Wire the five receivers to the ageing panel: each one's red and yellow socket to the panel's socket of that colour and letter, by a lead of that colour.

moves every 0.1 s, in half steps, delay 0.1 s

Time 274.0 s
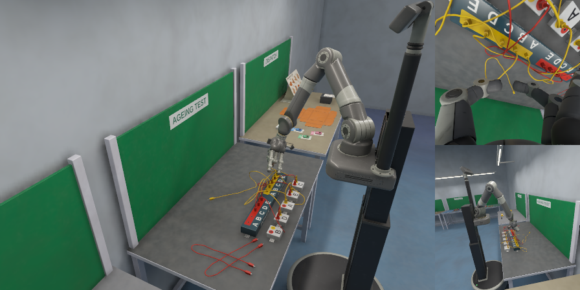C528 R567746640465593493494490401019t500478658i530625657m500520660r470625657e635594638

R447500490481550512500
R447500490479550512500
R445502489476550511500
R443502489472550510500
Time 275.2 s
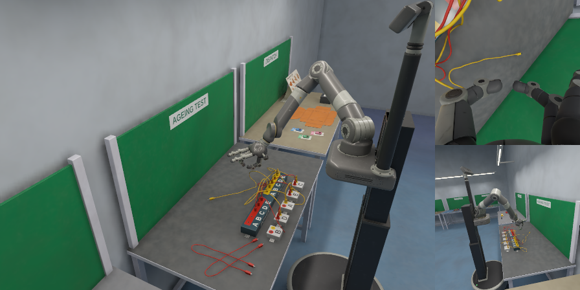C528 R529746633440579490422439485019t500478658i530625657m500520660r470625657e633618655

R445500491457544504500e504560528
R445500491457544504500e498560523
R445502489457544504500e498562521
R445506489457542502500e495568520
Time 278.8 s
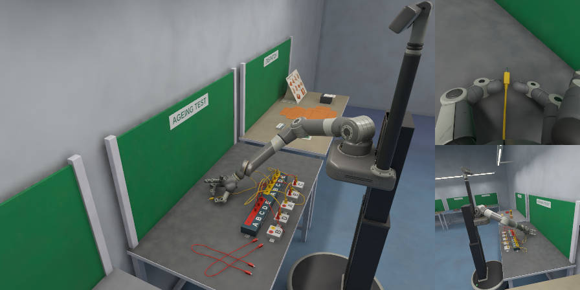C528 R483793622425563483467485593014t500481658i530625657m500518660r470625657e614693651

Rt500504500m500495500
Rt500503500m500495500
Rt500503500m500495500
Rt500504500m500495500
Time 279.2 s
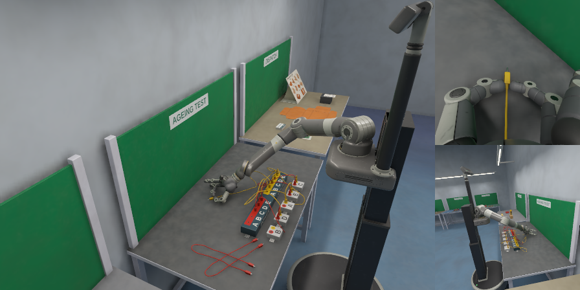C528 R483793622425563483467485593006t500484658i530625657m500513660r470625657e614693651

Rt500502498i500498501m500496497r500499501
Ri500497503m500495497r500497503
Rt500504497i500495504m500492495r500496504
Rt500505497i500493506m500492496r500495504
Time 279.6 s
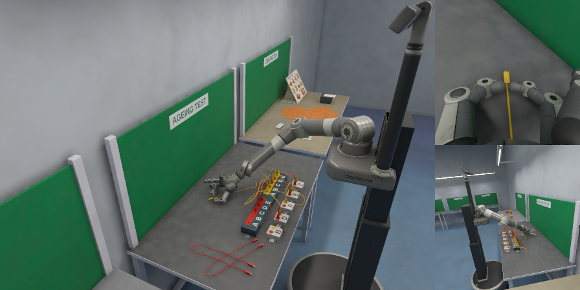C528 R483793622425563483467485593005t500484658i530623658m500512660r470623659e614693651

R500498500i500495504m500491496r500496504
R500496500t500506497r500497502
R499488498t500507497i500502498m500490495r500498501
R500480500t500507496m500489494r500498502
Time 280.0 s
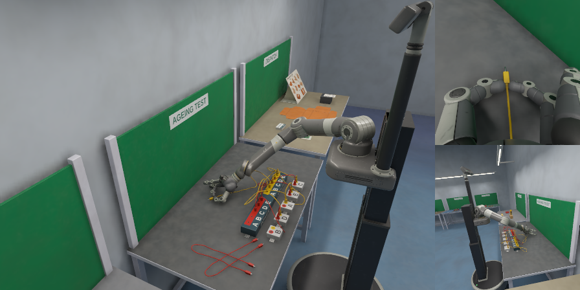C528 R483792622425563483467485593005t500484658i530614666m500512661r470617663e614692652

R501472502t500508496i500502498r500494504
R500470500m500488493r500493505
R500480500t500509495i500504497m500487492r500496503
R500492500i500504497m500486492r500495503
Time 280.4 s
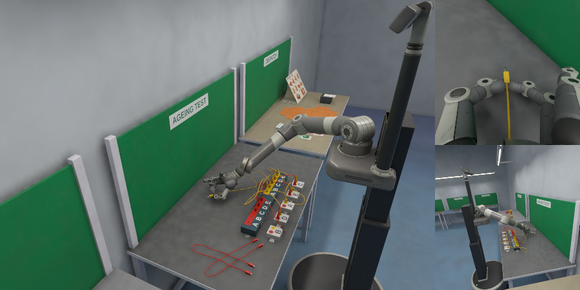C528 R483787622425563483467485593005t500484658i530611668m500512661r470612667e615688653

hold
Rt500510494i500503498m500485491
R500498500i500502498m500484491r500496502
R500490500t500511494i500501499m500483490r500495503
R500480500t500511493i500499501m500483489r500494503
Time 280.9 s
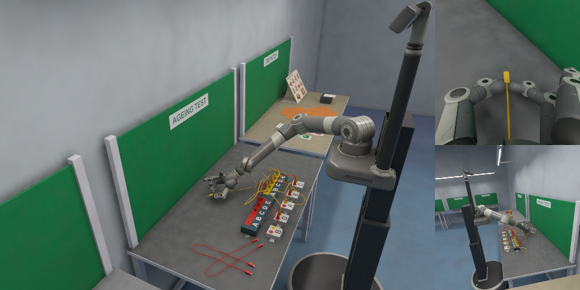C528 R483786622425563483467485593005t500484658i530612668m500512661r470607670e615687654

R500460500500498500500t500512493i500499500m500482489r500493504
R499440498502496501500t500511493m500483489r500493504e502452514
R496422493511492501500i500499501m500483490r500494503e498436513
R494412485521484502500i500494504m500484490e488418510
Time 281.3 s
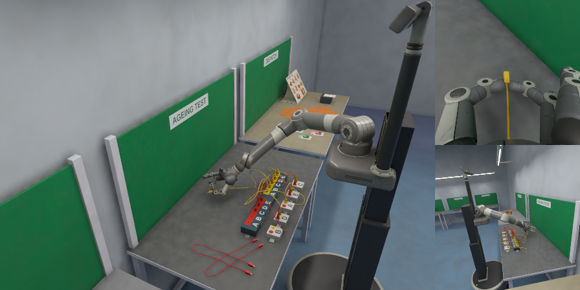C528 R483776622424563483465483592004t500484659i530609669m500512661r470599674e615677656

R493406475532476503500t500510494i500492505r500497501e480404504
R493408467541468505500i500496502m500484491e474396495
R495414462547464505500i500499500
R499422459550464507500i500499500m500485491
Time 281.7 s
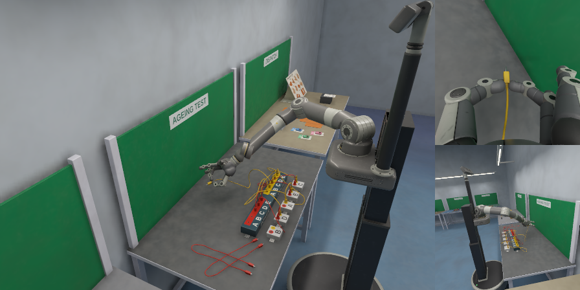C528 R481756616425565485449459576004t500484659i530603673m500512661r470595676e611656656

R502440458550464508500i500496502
R507460459550464508500i500495502
R513480459550464507500i500495502e482460482
R517492458550464507500
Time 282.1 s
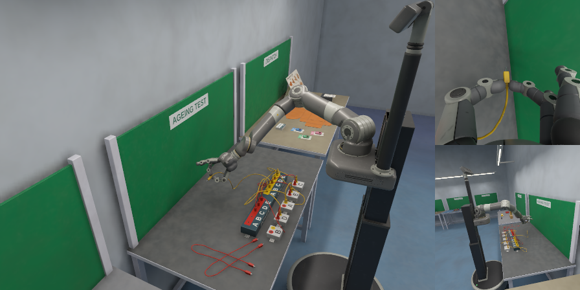C528 R483744607425565490437432538004t500484659i530599674m500512661r470595676e606643652

R521498457550464508500i500496502r500499500
R525500457548466509500
R531500456546466508500
R535500457546464508500e484476482
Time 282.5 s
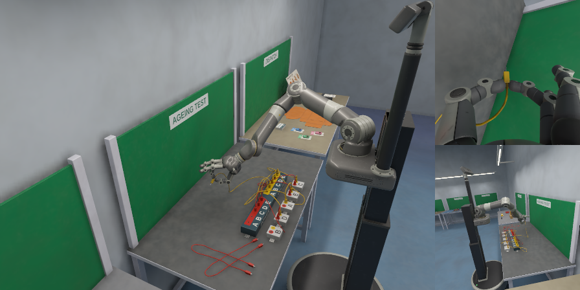C528 R488744598423563493438422493004t500484659i530595676m500512661r470594676e603637648

R539500455546464508500e484478482
R544502456543466506500e484472480
R547500455541464505500e482470474
R554502455541464505500e485466475
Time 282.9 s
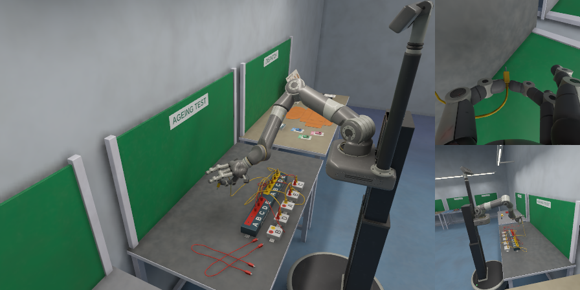C528 R497744588421561493450429451004t500484659i530595677m500512661r470594676e600631644

R558500454541462505500e486466475
R560500456538462504500
R566500454536462502500
R570500455536460502500
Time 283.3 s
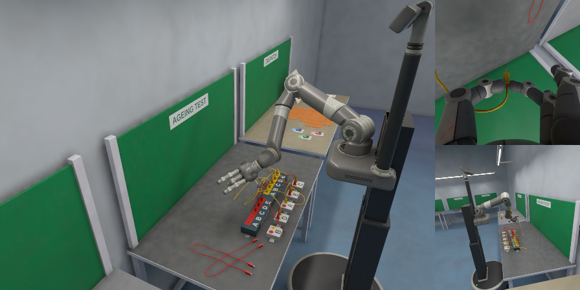C528 R510744578421560488472447420004t500484659i530595677m500512661r470594676e597623637

R574500454534460501500e492464471
R577500455531460499500
R583500455529458500500
R586502452527456499500e495464468
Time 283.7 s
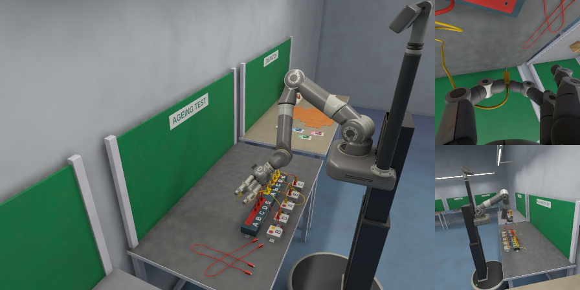C528 R527744568425564480500470405004t500484659i530595677m500512661r470594676e595615631

R591510453524456497500e495474474
R595520454519456494500e489488476
R593542455515458494500e478518488
R590564458513462494500e464550498
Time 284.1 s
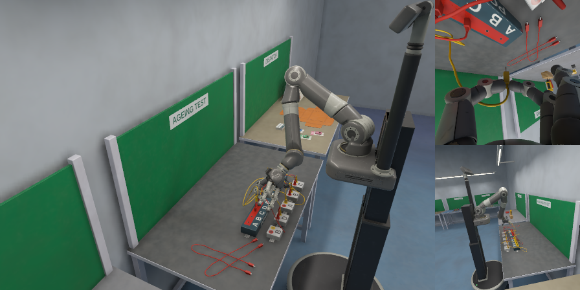C528 R548747557435569468532486406004t500484659i530595677m500512661r470594676e592613626

R575584466509468495500
R555592474505476496500
R533588484503486497500
R515574494501494498500e477582509
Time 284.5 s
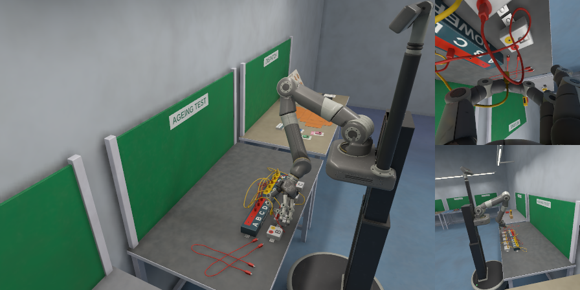C528 R563766550445573459552491415004t500484659i530595677m500512661r470594676e582633627

R506552498e488556508
R502532501
R501514502
hold
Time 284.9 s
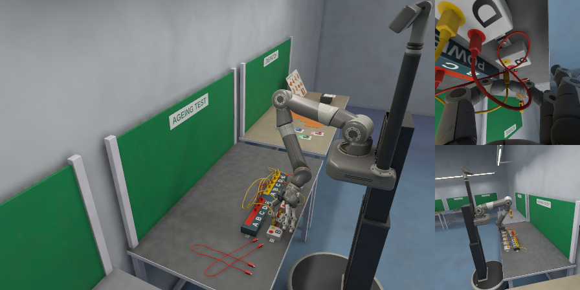C528 R564776550446573458553491416004t500484659i530595677m500512661r470594676e580642628

R500500500
hold
hold
R499502498
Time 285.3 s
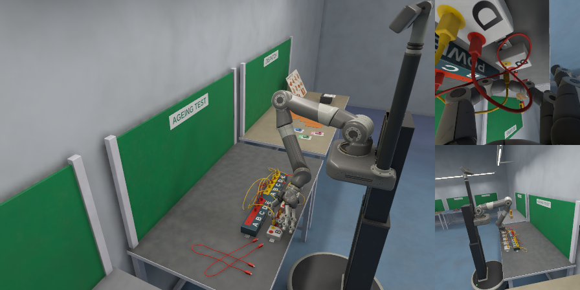C528 R564776550446573458553491415004t500484659i530595677m500512661r470594676e580642628

R499506498
R500508500
R502508499
R502506499
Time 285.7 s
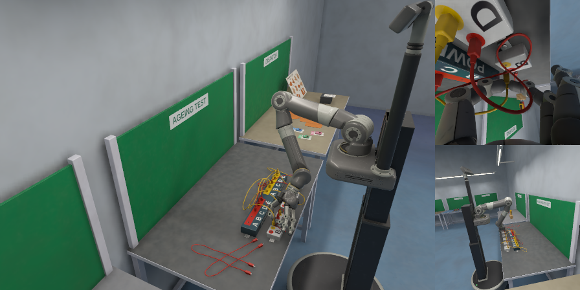C528 R564777550446573458553491415004t500484659i530595677m500512661r470594676e580644627

R500504500
R498504501
R500504500
hold
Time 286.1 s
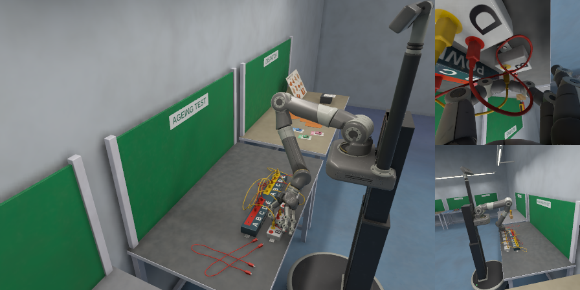C528 R564779550446573458553491415004t500484659i530595677m500512661r470594676e580645627

hold
R500504500501500502500
R498506501502498499500t500514491i500501499m500479486r500501500
R498504501507498490500t500515490m500476484
